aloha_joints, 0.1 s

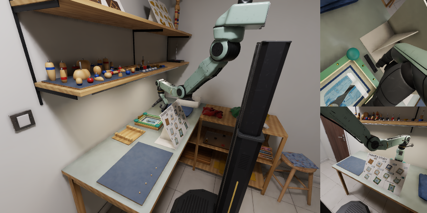R joints 33 38 58 -2 -106 129, 599 -324 170, 43 24 -87, -86 -20 -48, 81, tips 19 -12 148, 19 123 149, 8 52 89, -13 49 80. Torso joints 820. Base. Camera 34 889 741, 39 -84 -38, -90 -42 3
[0.575, 0.655, 1.010, -0.033, -1.854, 2.255, 0.70, 0.019, -0.012, 0.148, 0.019, 0.123, 0.149, 0.008, 0.052, 0.089, -0.013, 0.049, 0.080, 0.820, 0.000, 0.000, 0.000]

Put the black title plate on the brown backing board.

[0.554, 0.573, 1.089, -0.016, -1.860, 2.207, 0.70, 0.019, -0.012, 0.148, 0.019, 0.124, 0.149, 0.008, 0.052, 0.089, -0.013, 0.049, 0.080, 0.820, 0.000, 0.000, 0.000]
